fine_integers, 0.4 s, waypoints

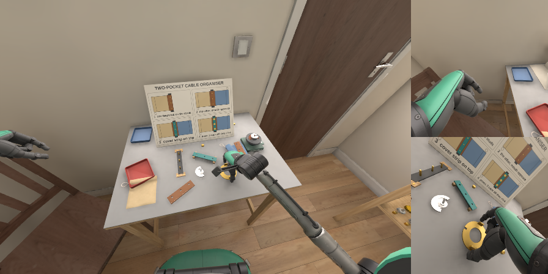R 447 -129 18, 2 0 -100, 99 14 2, 56, tips 15 -1 124, 15 95 125, 7 44 69, -10 40 61, -22 39 55. L 438 486 200, 25 -37 -89, -86 -50 -3, 11, tips 15 -28 125, 15 -65 126, 7 -44 74, -10 -40 66, -21 -39 59. Base. Camera 137 -5 544, 70 -5 -71, -6 -100 1
44694,-12851,1805,20464,23586,166,5551,1500,-114,12443,1488,9461,12539,669,4411,6941,-978,4038,6117,-2167,3937,5530,43840,48582,19987,24855,-14413,6189,1122,1544,-2813,12459,1545,-6516,12597,654,-4355,7432,-954,-3999,6573,-2110,-3901,5923,0,0,0

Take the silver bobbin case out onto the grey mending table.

44688,-12848,7812,20463,23586,171,5619,1508,-126,12438,1496,9402,12535,569,4305,7449,-980,4013,6586,-2150,3910,5922,43843,48576,19990,24855,-14415,6189,1116,1542,-2823,12459,1535,-6474,12600,648,-4364,7370,-959,-3991,6564,-2087,-3898,5927,-1,14,-1
